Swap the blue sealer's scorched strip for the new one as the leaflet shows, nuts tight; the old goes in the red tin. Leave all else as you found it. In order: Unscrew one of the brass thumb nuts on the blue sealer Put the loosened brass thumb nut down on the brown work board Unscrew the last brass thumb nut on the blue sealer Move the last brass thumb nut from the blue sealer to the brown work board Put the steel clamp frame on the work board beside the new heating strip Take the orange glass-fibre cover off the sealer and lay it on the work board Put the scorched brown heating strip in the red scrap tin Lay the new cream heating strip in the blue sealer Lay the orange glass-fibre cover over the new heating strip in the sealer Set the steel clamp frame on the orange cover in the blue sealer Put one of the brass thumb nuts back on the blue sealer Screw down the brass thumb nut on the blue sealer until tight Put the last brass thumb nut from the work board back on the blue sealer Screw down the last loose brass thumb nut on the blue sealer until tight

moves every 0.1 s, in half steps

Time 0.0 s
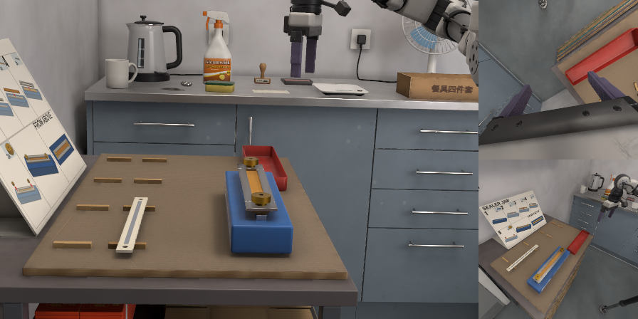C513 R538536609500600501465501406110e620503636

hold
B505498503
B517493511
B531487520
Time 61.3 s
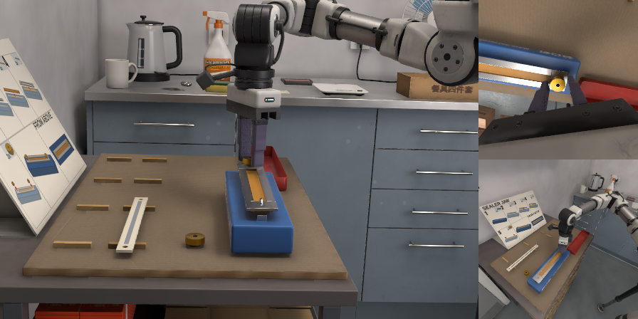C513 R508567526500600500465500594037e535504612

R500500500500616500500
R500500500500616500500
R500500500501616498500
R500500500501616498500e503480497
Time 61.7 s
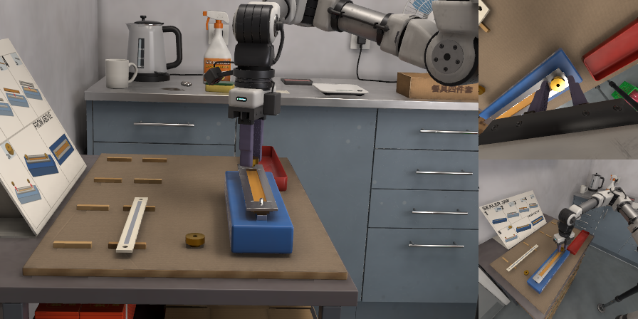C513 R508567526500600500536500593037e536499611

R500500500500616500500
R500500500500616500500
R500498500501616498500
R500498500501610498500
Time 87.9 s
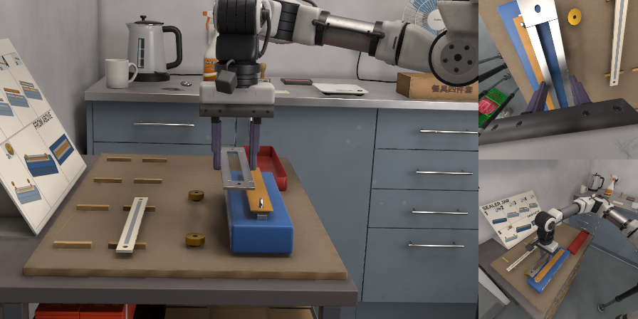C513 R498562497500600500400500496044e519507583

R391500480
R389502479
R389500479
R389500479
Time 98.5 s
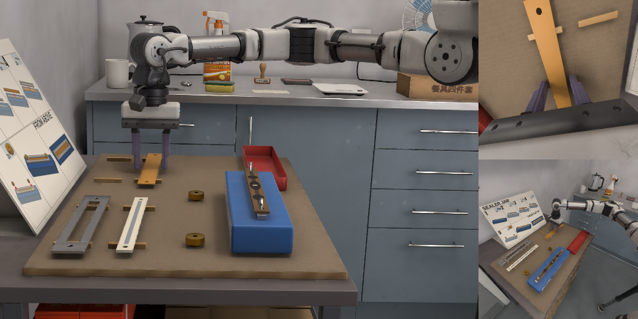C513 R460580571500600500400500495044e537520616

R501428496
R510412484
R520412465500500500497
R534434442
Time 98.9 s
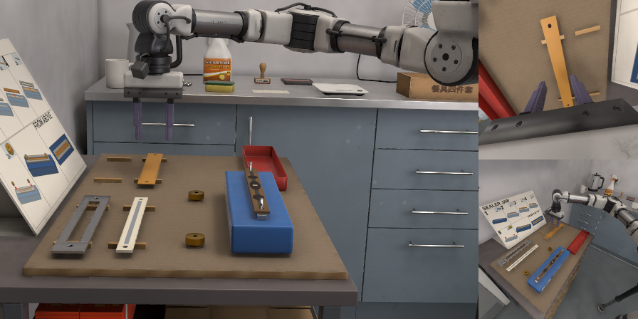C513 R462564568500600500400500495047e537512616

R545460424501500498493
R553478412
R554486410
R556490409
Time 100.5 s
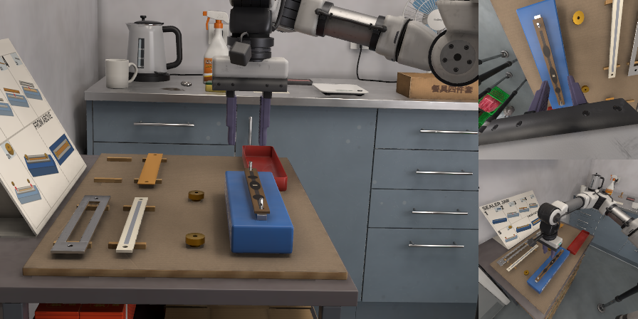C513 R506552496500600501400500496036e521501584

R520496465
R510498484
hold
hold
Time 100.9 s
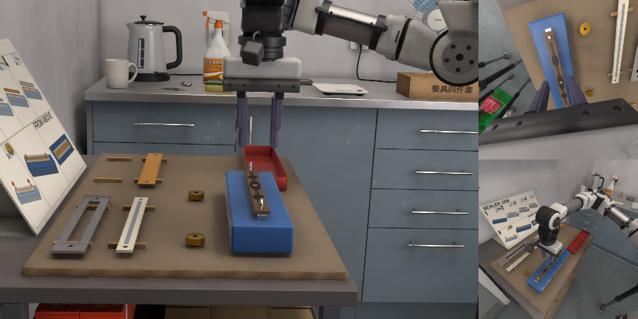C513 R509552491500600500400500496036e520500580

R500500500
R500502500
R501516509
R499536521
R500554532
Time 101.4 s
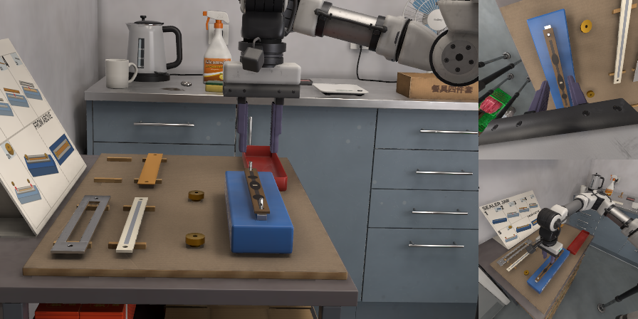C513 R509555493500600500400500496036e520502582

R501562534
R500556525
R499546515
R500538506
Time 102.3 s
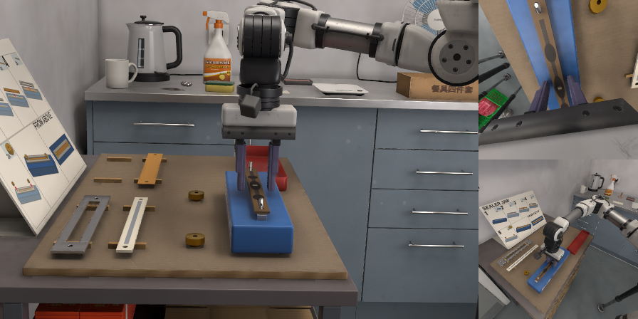C513 R509571499500600500400500496036e520509587

hold
hold
hold
hold
hold
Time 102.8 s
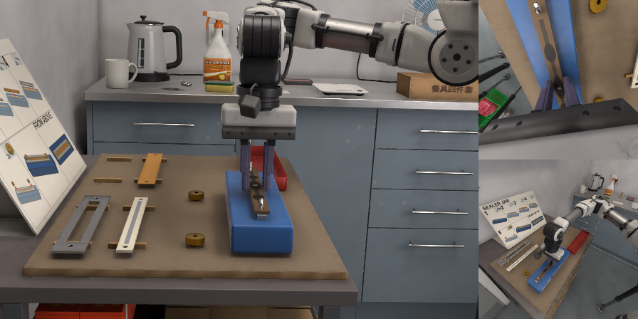C513 R509571499500600500400500496021e520509587

R500500500500500500494
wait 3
R500492500
R500482500
R500472500
R501468504
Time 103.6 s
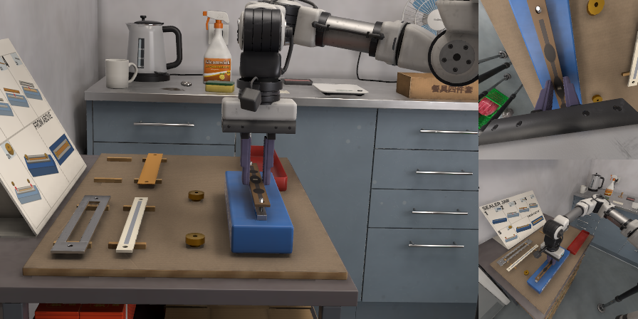C513 R509567499500600500400500496021e521508588

R502470524
R504474550
R505486578
R507494597e548510590
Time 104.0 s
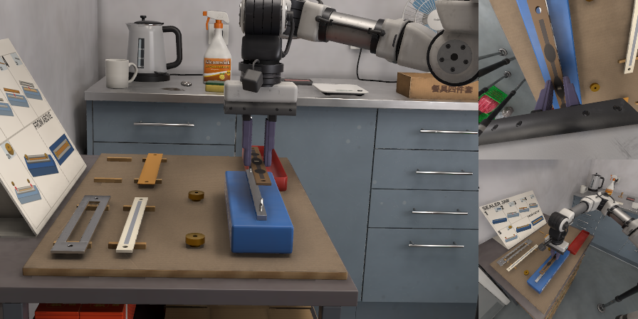C513 R510562508500600500400500496021e525505597

R509500604
R508500606
R509500604
R509500604
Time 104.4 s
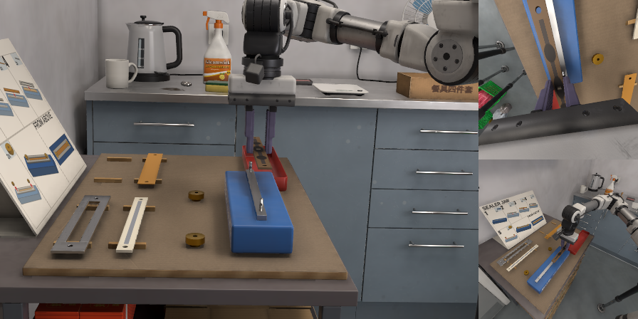C513 R512562530500600500400500496021e538507616

R509500604
R508500606
R510500607500500500500
R509498604
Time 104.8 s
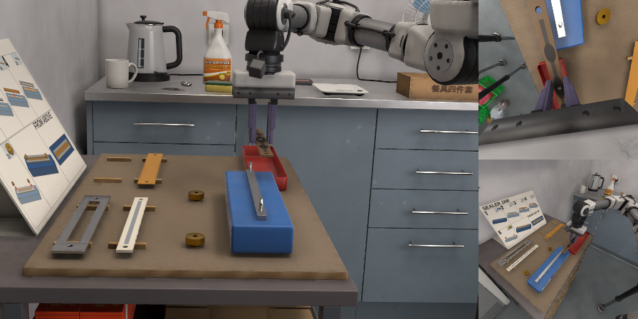C513 R514562552500600500400500495021e556509631

R509498604
R510504601
R508528583e573530533
R505552561
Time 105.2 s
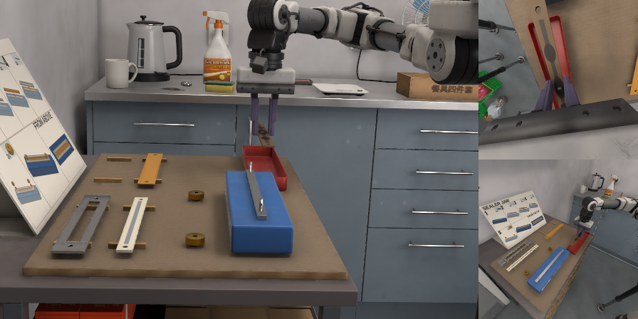C513 R515563571500600500400500495021e574513641

R502564532
R501564511
R503556499
R501546498
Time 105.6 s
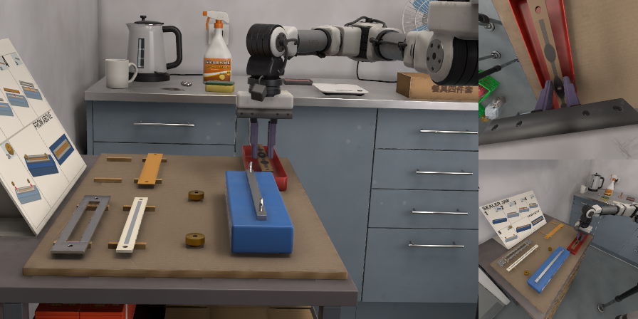C513 R516577577500600500400500495021e577520642

R500532500
R500520500
R500510500
R500504500500500500514
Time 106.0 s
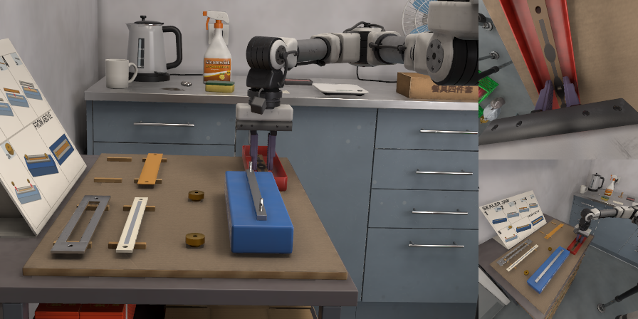C513 R516582577500600500400500495021e577522642

R500500500500500500510
hold
hold
hold
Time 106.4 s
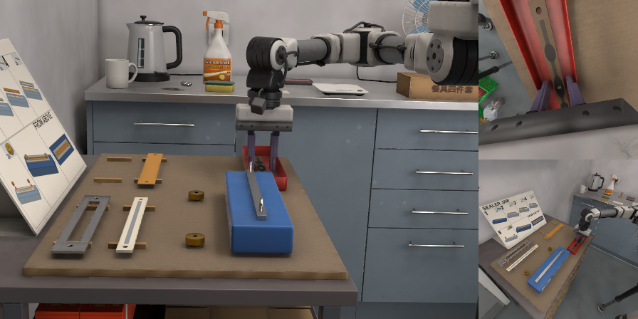C513 R516582577500600500400500495031e577522642

hold
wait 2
R500488500
R500476500
R500462500
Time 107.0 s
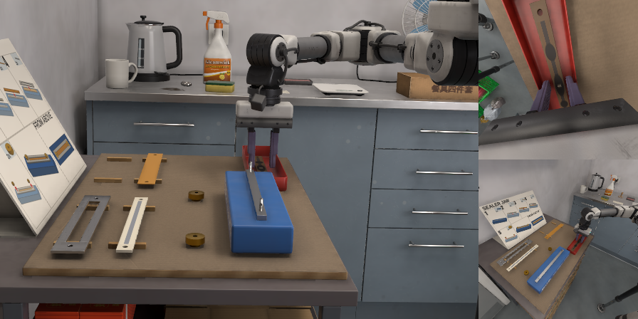C513 R516580577500600500400500495031e577521642

R500454500
R500458500
R498462499
R494448492
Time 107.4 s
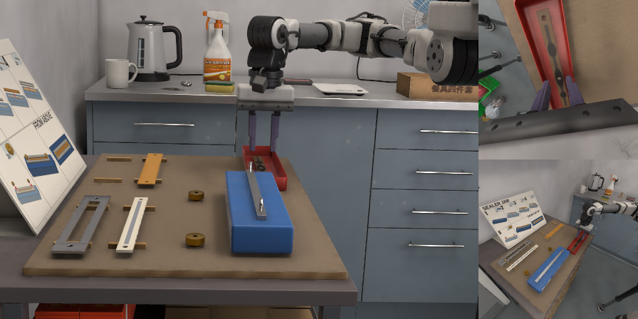C513 R516571577500600500400500496031e577516642

R487432477500500500504
R472444446e437470474
R456468418e406484460
R447490402e390488444
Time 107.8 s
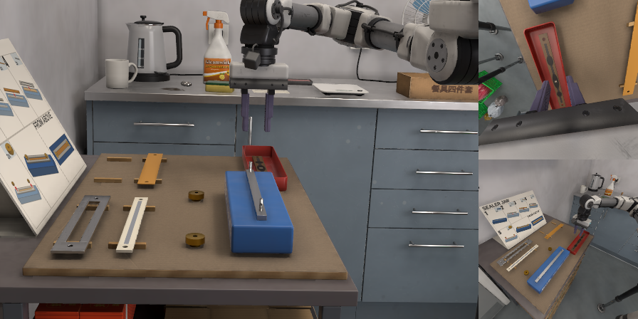C513 R510560566500600500400500496035e565511637

R444498399
R446500399
R446500399
R445502401
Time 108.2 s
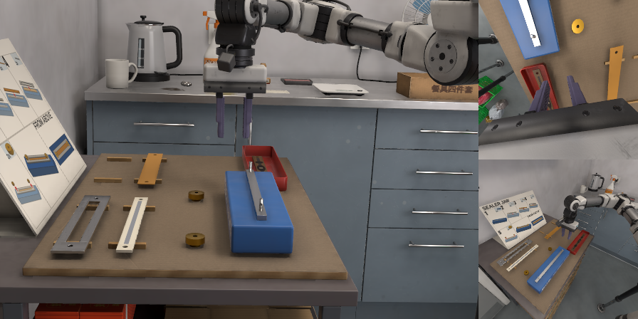C513 R499560545500600500400500496035e544508622

R445502401500500500503
R446502399
R446500399
R446502399
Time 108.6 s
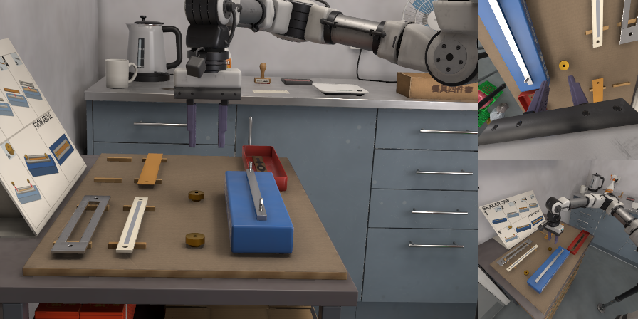C513 R487560524501600500400501496038e528507603

R445502401499500502497
R445502401
R445500401
R445502401
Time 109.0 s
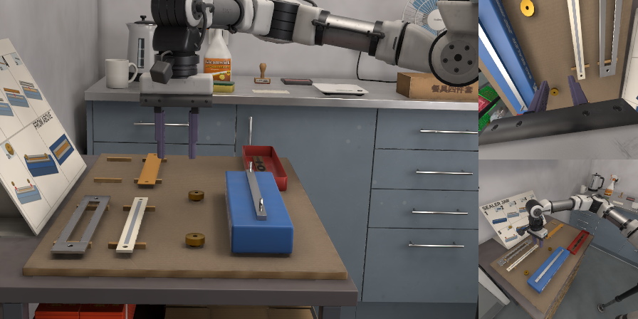C513 R476560503501600500400501496035e519507581

R445502401
R447502406500500500500
R452504416
R467512442
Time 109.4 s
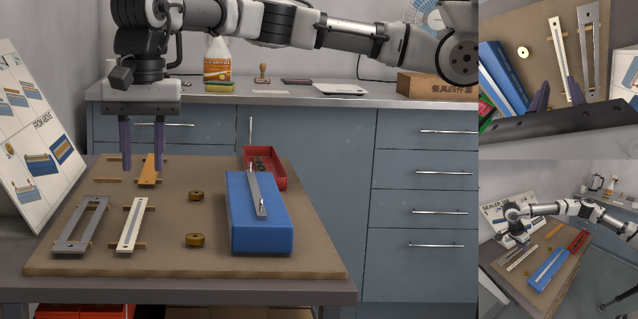C513 R466560483501600500400501496035e515508557

R482520471499500502504
R492518493
hold
hold
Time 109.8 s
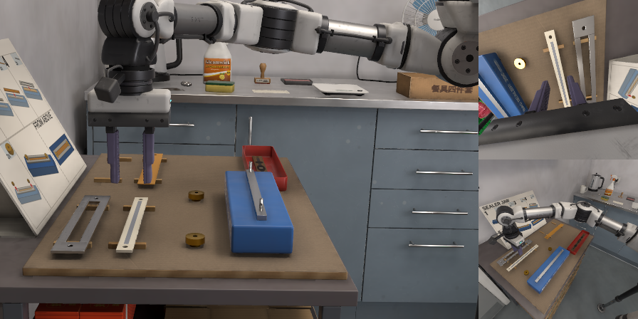C513 R463563479501600500400501496035e515510552

R500498500499500502504
R500498500500500500497
R500500500500500500500
hold
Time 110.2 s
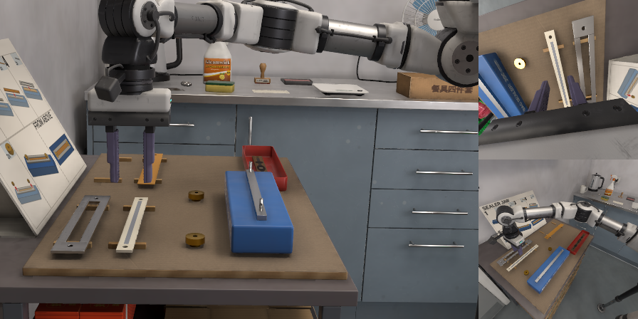C513 R463563479500600500400500496036e515510552

hold
hold
R499516510
R499536521
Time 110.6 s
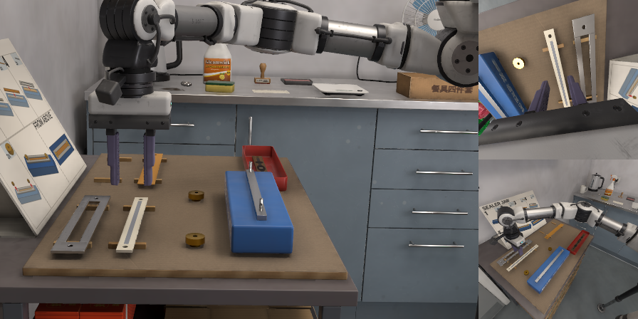C513 R463565480500600500400500496036e515510553

R498556531
R499562534
R499558527
R499546515
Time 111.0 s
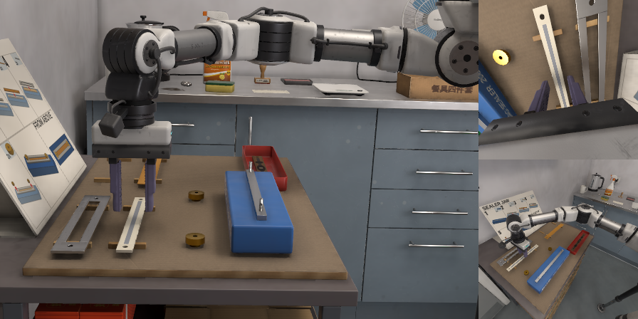C513 R463577486500600500400500496036e514516559

R500536506
R501530503
R500518500
hold
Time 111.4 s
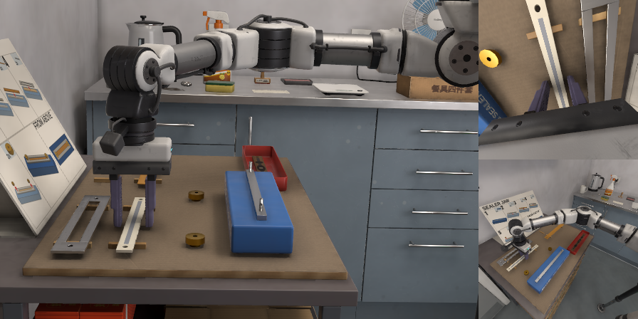C513 R463582487500600500400500496036e514519560

hold
R500498500500500500482
hold
R500500500
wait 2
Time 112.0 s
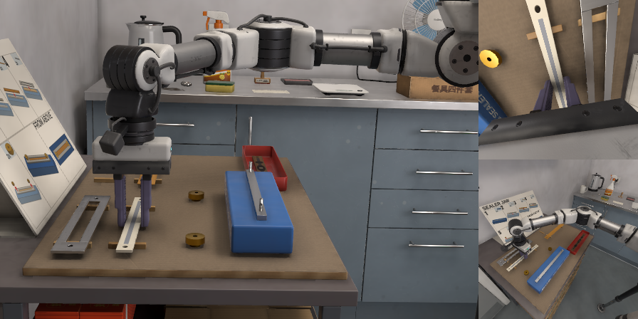C513 R463582487500600500400500496022e514519560

R500500500500500500494
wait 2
R500488500
R500472500
R502446501
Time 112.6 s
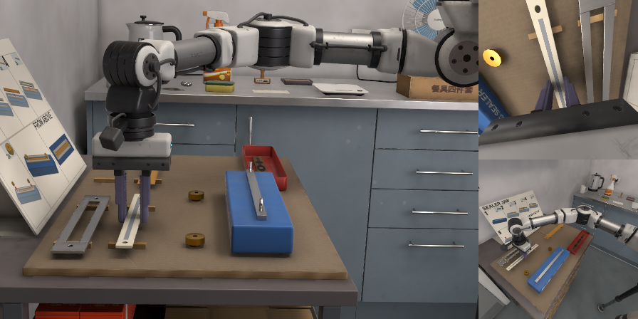C513 R463580487500600500400500496021e514517560

R508426503
R529416508
R557422513e509462543
R583450522e510480563
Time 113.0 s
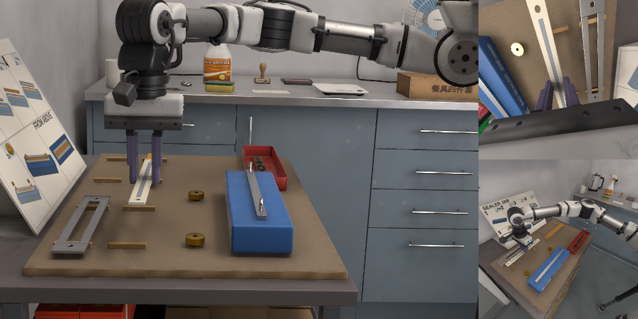C513 R469564488500600500400500496021e515509565

R599476527e513486568
R605494527e515488566
R607498526e517494563
R607498526
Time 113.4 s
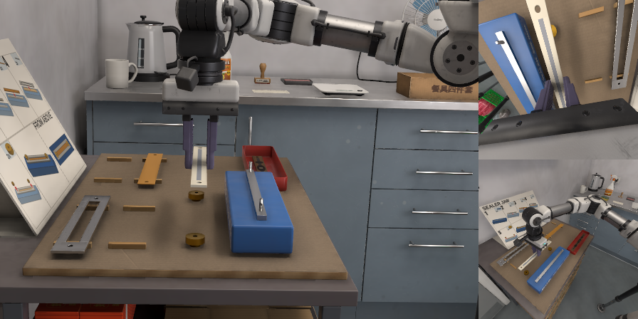C513 R490561494500600500400500496021e518507579

R605500527
R585508523
R561514514
R533522507
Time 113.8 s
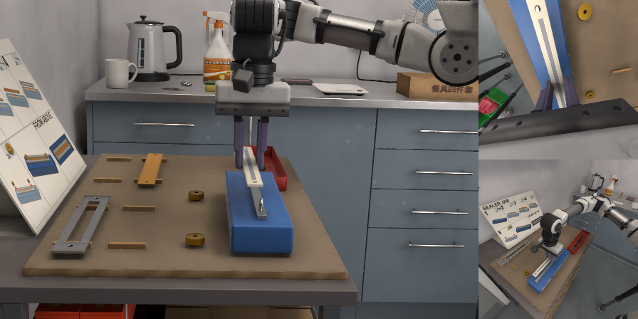C513 R508562499500600500400500496021e521506587

R512524502
R502516501
hold
hold
hold
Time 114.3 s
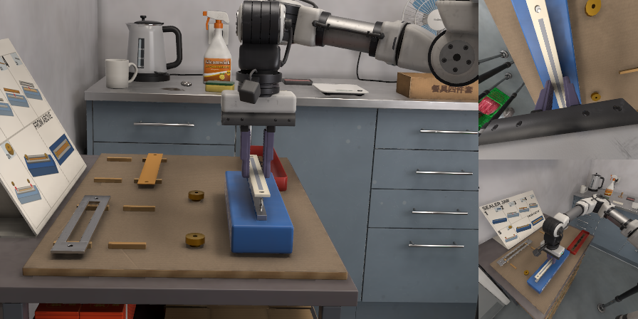C513 R509565499500600500400500496021e521508588

R500502500
R500508500499500502500
R501512498
R500512500
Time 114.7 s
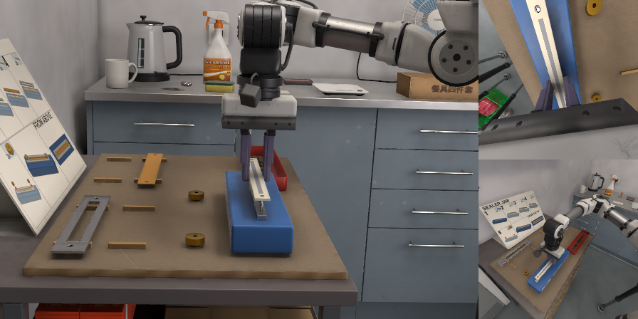C513 R509567499500600500400500496021e521508588

R500510500
R500510500
R501512498
R500512500
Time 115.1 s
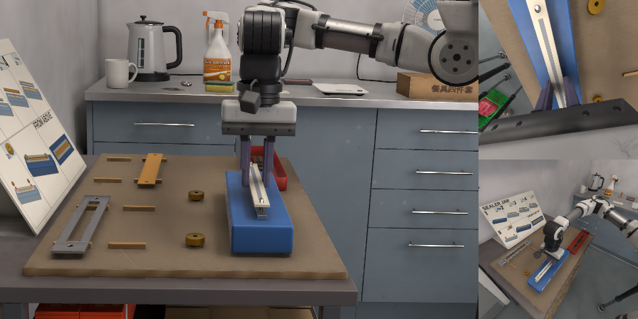C513 R509569499500600500400500496021e520510588

R500512500
R500512500
R500510500
hold
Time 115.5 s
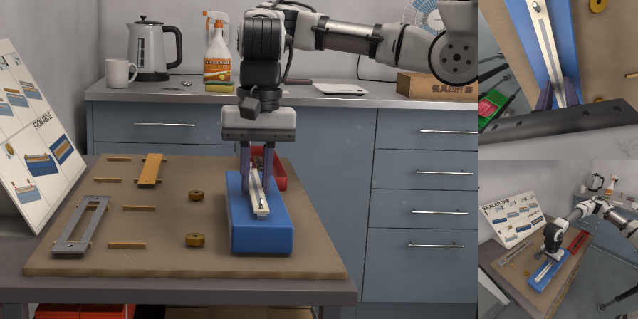C513 R509571499500600500400500496021e520511588

hold
R500500500
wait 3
R500500500500500500514
R500500500500500500513
hold
hold
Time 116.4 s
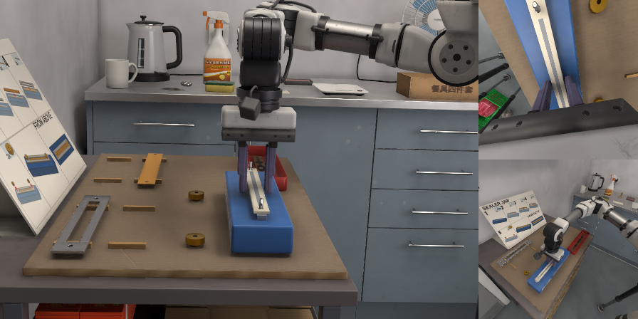C513 R509571499500600500400500496035e520511588

hold
hold
R500496500
R500486500
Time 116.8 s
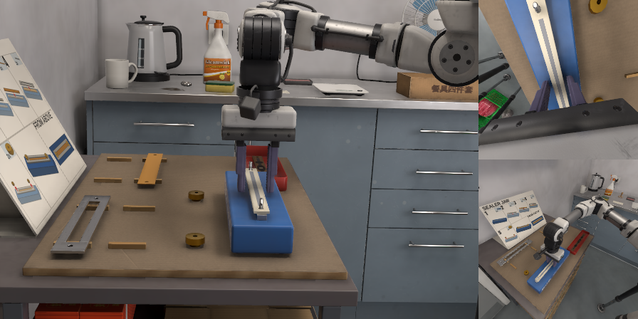C513 R509571499500600500400500496034e520510588

R497470503500500500505
R489448513
R476442532500500500504
R457460557
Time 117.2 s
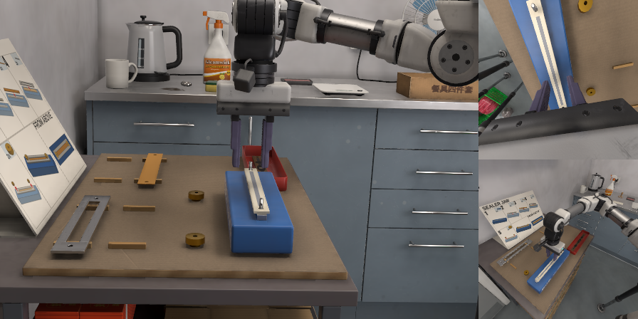C513 R506561503499600500400499496037e522506590

R442484577498500499505
R436498588
R434500588
R434500588
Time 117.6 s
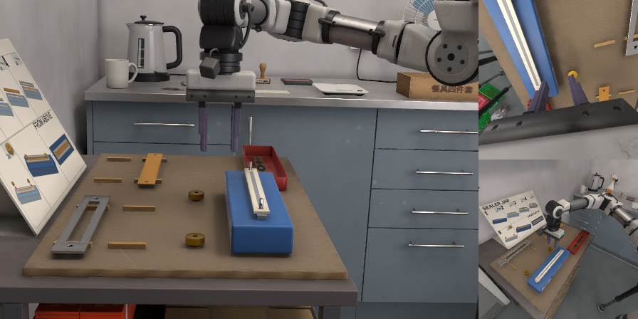C513 R492560521500600499400500496039e528507602

R436502588502500501503
R436502588
R437502586
R435500586
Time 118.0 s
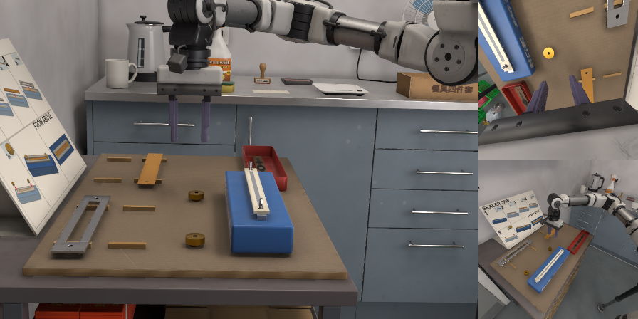C513 R479560539500600500400500496042e533508610

R435500586500500500503
R435502586
R438502584
R441502579
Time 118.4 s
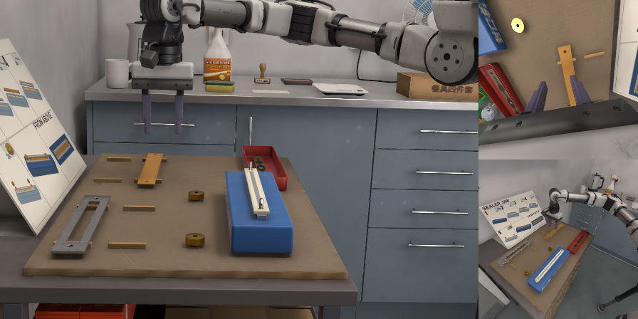C513 R467560555500600499400500496045e535509613

R452508566
R472518539
R488522517
hold
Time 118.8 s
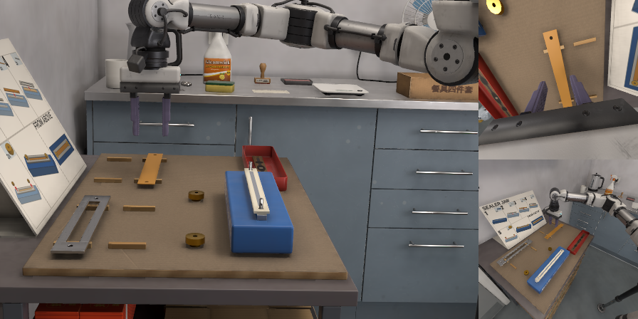C513 R460563564500600499400500496045e535511613

hold
hold
R499518510
R499536521
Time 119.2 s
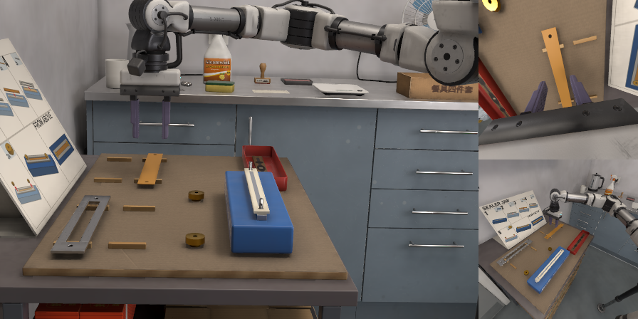C513 R460564565500600500400500496045e535511613

R498554531
R499562534e508536513
R500558525502500501500e509534511
R499546515e504526506
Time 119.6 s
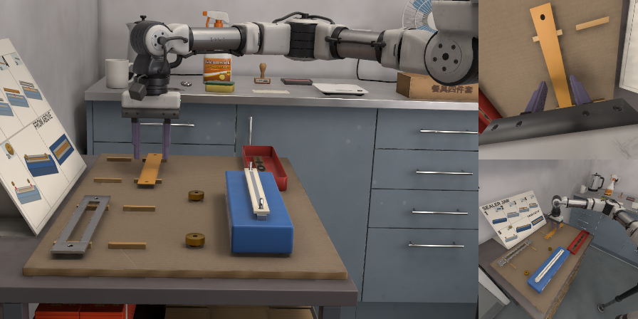C513 R460577571500600500400500496045e537518616

R501536504
R499528502
R500516500
hold
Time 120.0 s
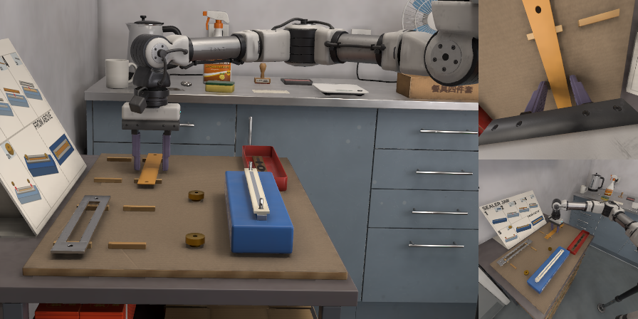C513 R460582572500600500400500496045e537521616

hold
R500500500500500500483
hold
hold
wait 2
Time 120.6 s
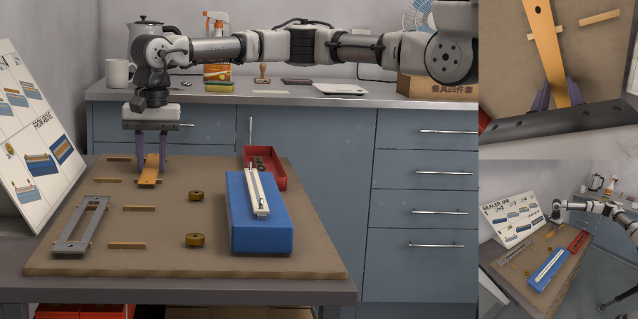C513 R460582572500600500400500496031e537521616

R500500500500500500494
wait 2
R500488500
R500474500
R501448498
